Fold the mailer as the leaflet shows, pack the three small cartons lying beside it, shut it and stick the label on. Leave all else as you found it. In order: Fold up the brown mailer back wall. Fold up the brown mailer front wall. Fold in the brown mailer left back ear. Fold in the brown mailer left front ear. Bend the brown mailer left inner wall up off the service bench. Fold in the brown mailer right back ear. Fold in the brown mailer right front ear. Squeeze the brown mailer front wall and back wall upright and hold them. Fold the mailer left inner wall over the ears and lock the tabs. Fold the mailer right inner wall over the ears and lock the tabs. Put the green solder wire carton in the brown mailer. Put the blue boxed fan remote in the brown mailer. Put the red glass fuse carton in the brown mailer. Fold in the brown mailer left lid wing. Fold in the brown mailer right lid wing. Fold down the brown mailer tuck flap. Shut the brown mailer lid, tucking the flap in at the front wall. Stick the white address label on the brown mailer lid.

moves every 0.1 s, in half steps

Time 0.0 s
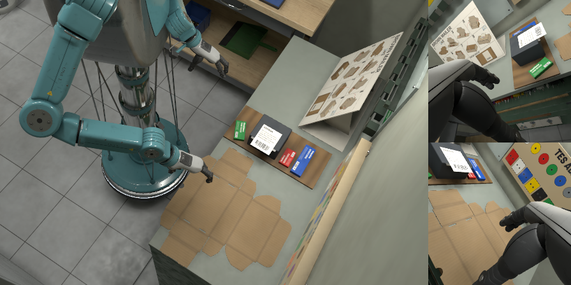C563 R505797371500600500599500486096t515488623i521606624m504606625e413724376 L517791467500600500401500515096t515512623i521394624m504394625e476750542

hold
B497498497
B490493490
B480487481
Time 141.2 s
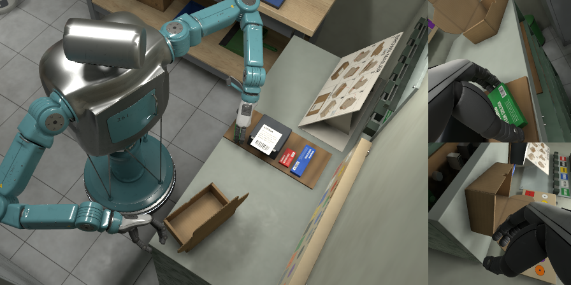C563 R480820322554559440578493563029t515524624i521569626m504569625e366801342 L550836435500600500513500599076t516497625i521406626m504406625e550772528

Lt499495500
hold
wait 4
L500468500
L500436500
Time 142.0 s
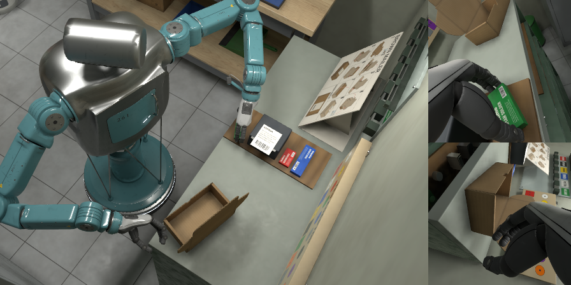C563 R480820322554559440578493563029t515524624i521569626m504569625e366801342 L550832435500600500513500599076t515497625i521406626m504406626e550772529

L499416496
L498416488500504500500
L493428471500510500500
L489446451500518500500
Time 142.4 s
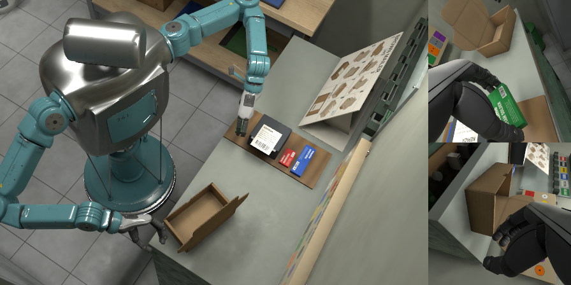C563 R480820322554558439578493563029t515524624i521569626m504569625e366801342 L549816431500600500518500598076t515498625i521406626m504406626e551770527

Re500502500 L484468428500526500500e546468420
L479486410500532500500
L477494400500534500500
L477500398500536500500
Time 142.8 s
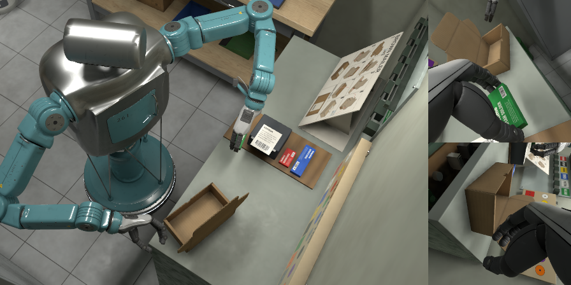C563 R480820322554559439578493562029t515524624i521569626m504569625e366801342 L545813412500600500540500591076t515498625i521406626m504406626e560763508

L477500397500538500500
L475502397500538500500e515490375
L471502400498534500500e505492383
L464504403498528500500e495498387
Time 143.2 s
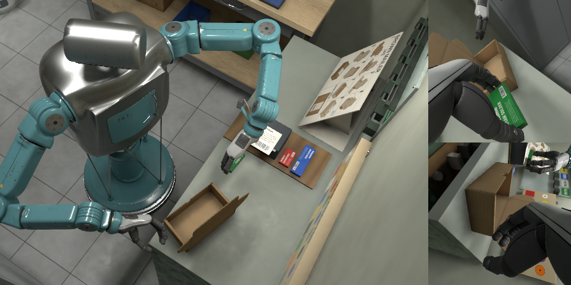C563 R480820322554559439578493562029t515524624i521569626m504569625e366801342 L540813391500600500563500578076t515498625i521406626m504406626e564761482

L455508409498522500500e488504390
L445512415500518500500e481506400
L438512420500514498500e475502407
L433514423498510498500e469502410
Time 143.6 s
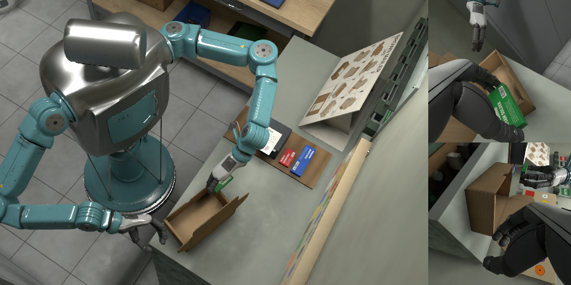C563 R480820322554558439578493562029t515524624i521569626m504569625e366801342 L528816373500600501572499569076t515497625i521406626m504406626e561762460

L429516424498506500500
L431520425498506500500
L439524432498506500500
L449530444500506500500
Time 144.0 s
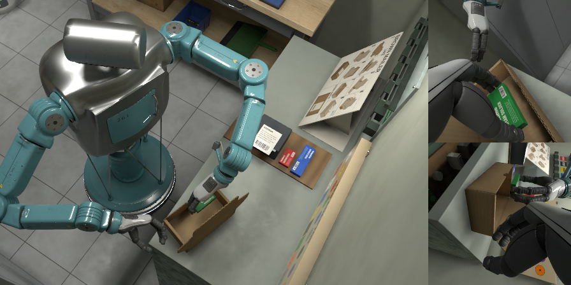C563 R480820322554559439578493562029t515524624i521569626m504569625e366801342 L515820358500600501575500566076t515497625i521406626m504406626e553764442

L466540461
L481550475498502498500e481522473
L492556489
L497556496
